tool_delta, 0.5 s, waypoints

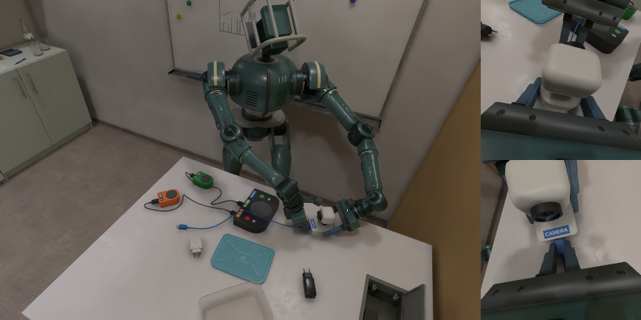R 264 884 681, 43 90 1, 3 -1 -100, 15. L 336 885 684, -79 61 -5, -6 0 100, 68. Base. Camera 907, 2 64 77, 100 -3 0

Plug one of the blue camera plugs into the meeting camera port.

R497497497500499500485 L500502498499499500490 B500500500
